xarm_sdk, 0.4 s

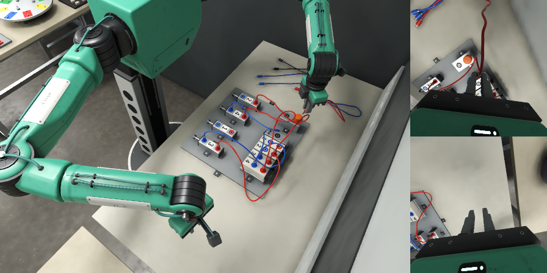R 566 -440 214, 1 1 -100, -12 -99 -1, 20. L 638 153 193, 5 7 -100, 72 -70 -1, 11. Base. Camera 725 -598 956, -34 46 -82, 81 59 -1
right.set_servo_cartesian([566.0, -440.3, 213.9, -179.2, -0.6, -7.1])
right.set_gripper_position(151)
left.set_servo_cartesian([637.7, 153.0, 192.5, -179.6, -4.9, 45.9])
left.set_gripper_position(87)
base.move(0.0, 0.0, 0.0)

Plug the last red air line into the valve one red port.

right.set_servo_cartesian([565.9, -440.7, 213.5, -179.2, -0.6, -7.2])
left.set_servo_cartesian([618.5, 65.7, 173.4, -179.5, -24.2, 26.3])
left.set_gripper_position(0)
